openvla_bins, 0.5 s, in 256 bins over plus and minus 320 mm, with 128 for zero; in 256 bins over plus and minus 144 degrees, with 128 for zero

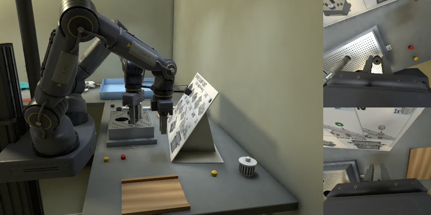R 5 81 873, -1 95 31, 17 30 -94, 19. L -114 51 992, -1 95 30, -35 28 -89, 24. Base. Camera 451, 1 -95 -30

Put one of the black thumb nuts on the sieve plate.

128 128 128 128 128 128 45 129 129 129 128 128 128 0 128 128 128
